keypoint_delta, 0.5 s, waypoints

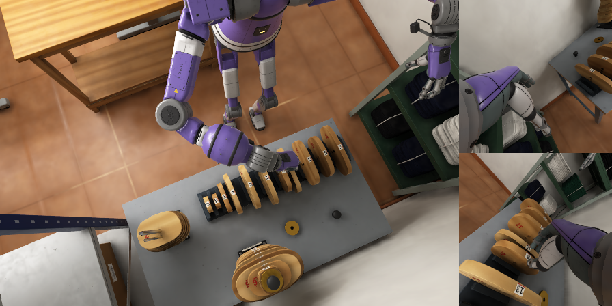R 198 1042 195, 10 97 -24, 92 0 39, 25, tips 15 27 124, 23 66 126, 6 67 125, -10 40 66. L 609 864 452, 0 100 0, -28 0 96, 96, tips 15 12 123, 21 -106 124, 4 -106 125, -13 -107 122. Base. Camera 1187, 0 97 23, 100 0 0

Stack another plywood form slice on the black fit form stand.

R503538495522500509477500490t500503500i500494499m500489499r500500500 L500500500
